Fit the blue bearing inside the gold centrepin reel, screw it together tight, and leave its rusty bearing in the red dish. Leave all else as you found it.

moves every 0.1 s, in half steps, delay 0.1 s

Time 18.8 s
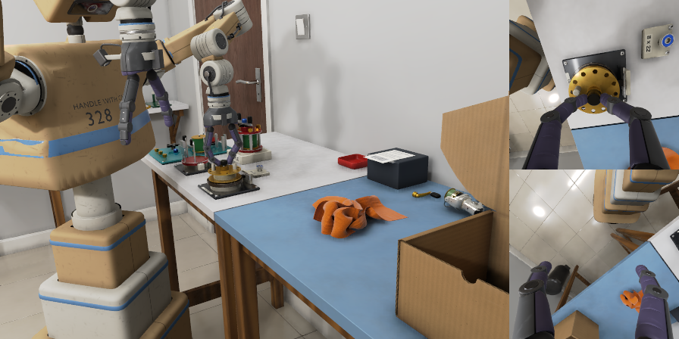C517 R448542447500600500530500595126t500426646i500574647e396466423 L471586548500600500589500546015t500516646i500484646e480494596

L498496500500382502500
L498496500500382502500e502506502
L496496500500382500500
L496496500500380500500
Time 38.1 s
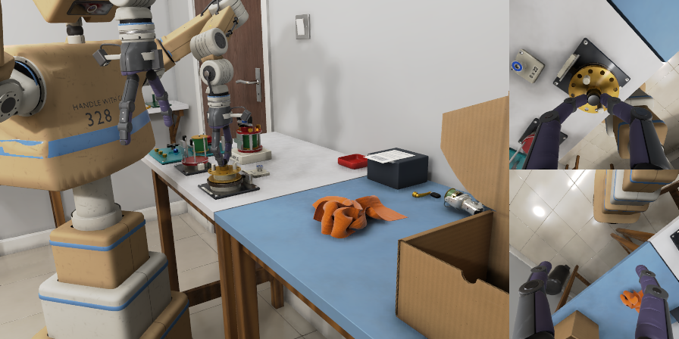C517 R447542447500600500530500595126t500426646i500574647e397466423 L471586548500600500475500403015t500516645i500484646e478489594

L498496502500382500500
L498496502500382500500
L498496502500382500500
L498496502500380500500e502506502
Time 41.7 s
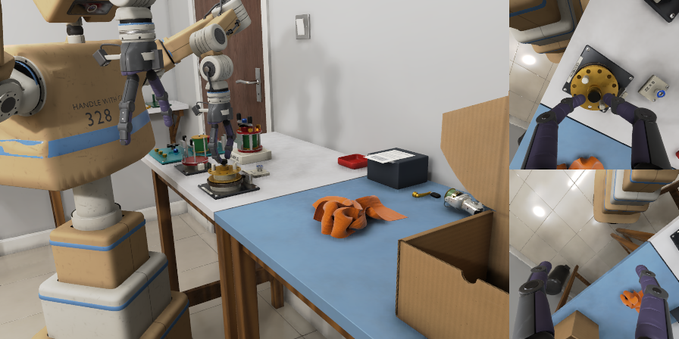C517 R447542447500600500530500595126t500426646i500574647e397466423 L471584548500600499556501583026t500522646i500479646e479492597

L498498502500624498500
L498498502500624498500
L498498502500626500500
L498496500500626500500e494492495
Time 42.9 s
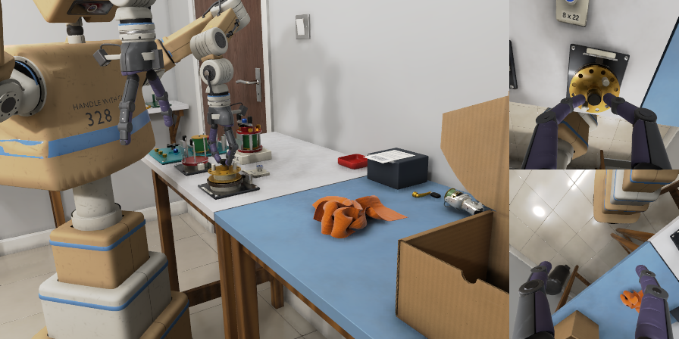C517 R447542447500600500530500595126t500426646i500574647e397466423 L471586548500600500565500424026t500522646i500479646e479491595

Lt500496500i500504500
L500498500498496500500
L500498500498492500500
L498498500500490500500t500496500i500504500
L498498502500480500500t500496500i500499500
L498498502500464500500t500497499i500505499e498498496
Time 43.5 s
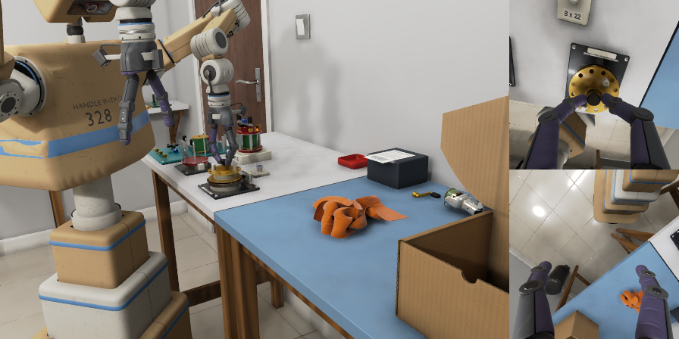C517 R448542447500600500530500595126t500426646i500574647e397466423 L471586548500600500568500427020t500518646i500482646e479491595

L498498502500434500500t500489496i500518493
L498498502500410500500t500481491i500530485
L498498502500398500500t500478489i500532482
L498496502500396500500t500477489i500532483
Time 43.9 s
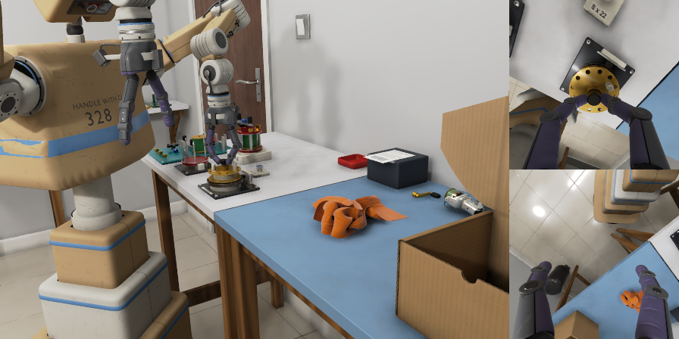C517 R447542447500600500530500595126t500426646i500574647e397466423 L471586548500600500593500462016t500517646i500484646e479491595

L498496502500394500500e500502498
L498496502500392500500
L498496500500392500500
L498496500500392500500
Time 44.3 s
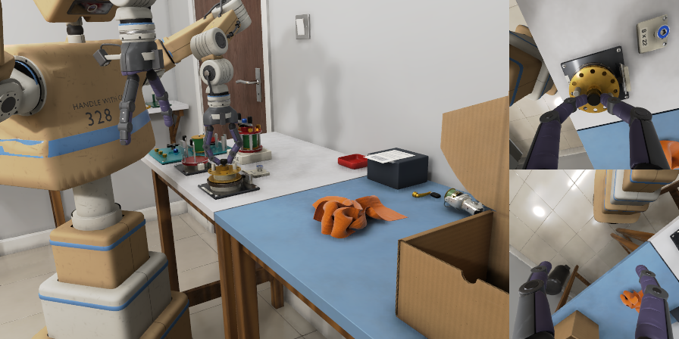C517 R448542447500600500530500595126t500426646i500574647e397466423 L471586548500600500594500535015t500516645i500484646e479492596

L498496502500394500500e502504500
L498496502500394500500
L498496502500400500500
L498496500500408500500
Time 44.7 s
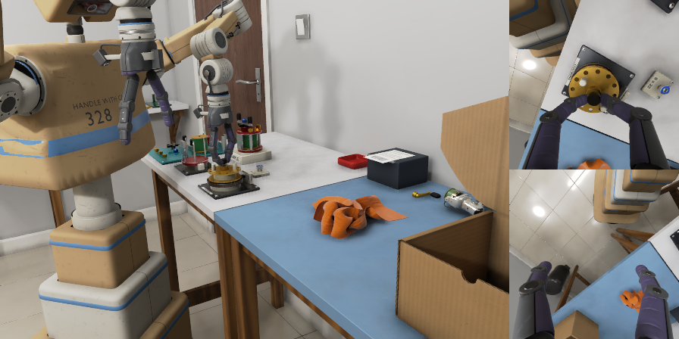C517 R447542447500600500530500595126t500426646i500574647e397466423 L471586548500600500544500590015t500516645i500484646e480493596

L498494500500428500500
L498494502500454500500e500500502
L498496502498478500500
hold
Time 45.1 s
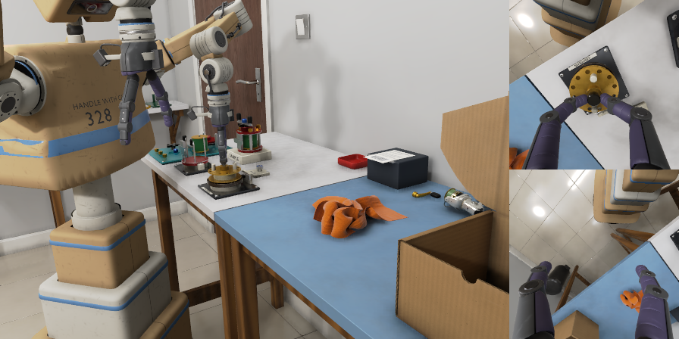C517 R448542447500600500530500595126t500426646i500574647e397466423 L471585548500600500494500600015t500516645i500484646e480494596

L498498500500498500500
hold
hold
L498486502t500479490i500529485
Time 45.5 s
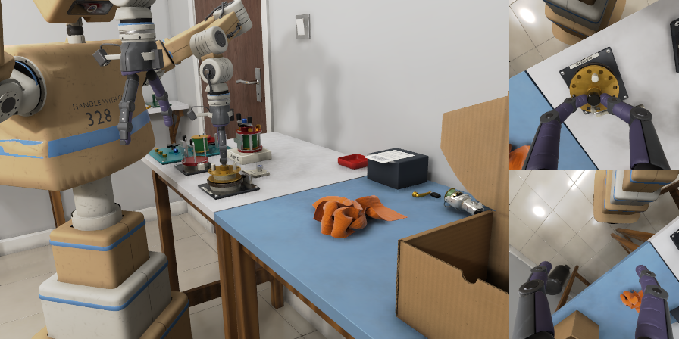C517 R448542447500600500530500595126t500426646i500574647e397466423 L471585548500600500490500599015t500516645i500484646e480494596

L500476498500502500500t500482492i500525488
L512474479500508500500t500484493i500523490
L527478454500514500500t500486494i500520492
L545486426500520500500t500487495i500519493e494492435
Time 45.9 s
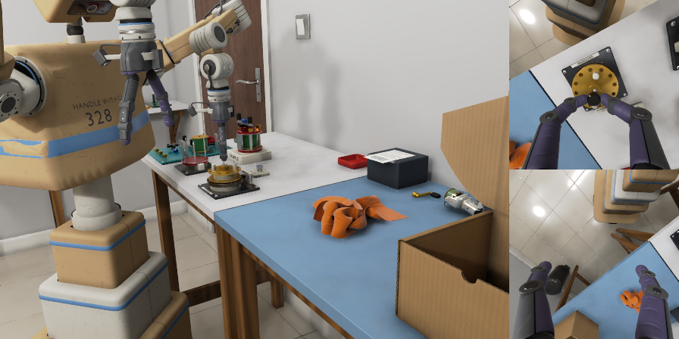C517 R447542448500600500530500595126t500426646i500574647e396466423 L472582546500600500492500600015t500516645i500484646e479492595

L557500411500524500500t500488495i500518493
L552532417498524498500i500518493
L541564434498520498500t500489496i500517493
L524582464
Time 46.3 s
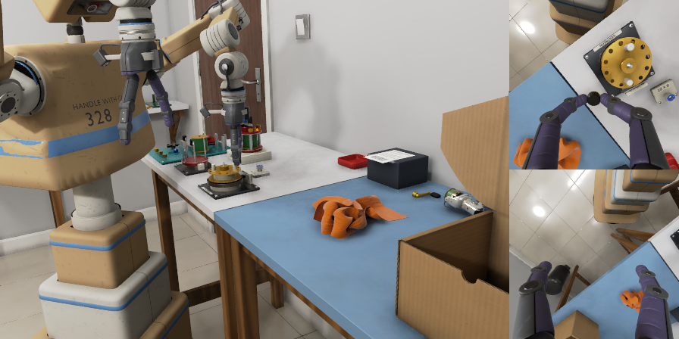C517 R448542447500600500530500595126t500426646i500574647e397466423 L483583530499600500508500600016t500516645i500483646e479493580

L509586487
L500568500
L498548504t500489496i500516494
L498528504
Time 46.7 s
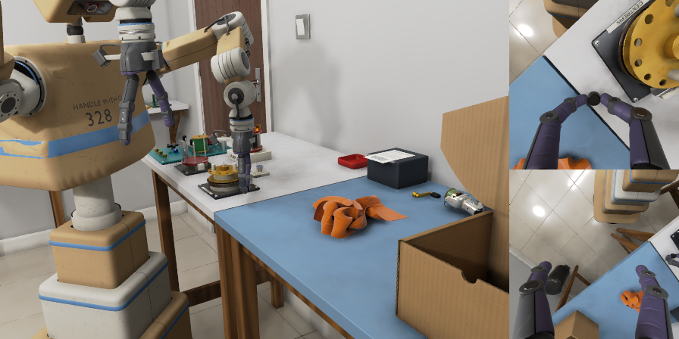C517 R448542447500600500530500595126t500426646i500574647e396466423 L486599525500600500512500599016t500516646i500483646e481505573

L498516502
hold
L498500502
hold
